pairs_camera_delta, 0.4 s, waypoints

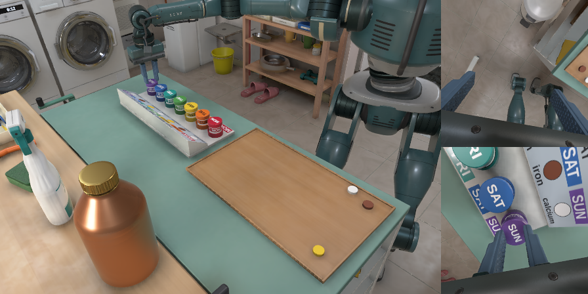R -240 -238 1173, 4 77 63, -86 35 -38, 27. L 534 11 532, 5 78 62, -89 -25 38, 110. Base. Camera 596, -5 -78 -62

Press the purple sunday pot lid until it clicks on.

R: position x=-1 y=-4 z=-3 rotation rx=-0.3 ry=-0.1 rz=-0.2 grip=+22 | L: position x=-2 y=-1 z=-1 rotation rx=+0.0 ry=+0.1 rz=-0.1 | base forward=-1 left=+0 turn_left=+0.0
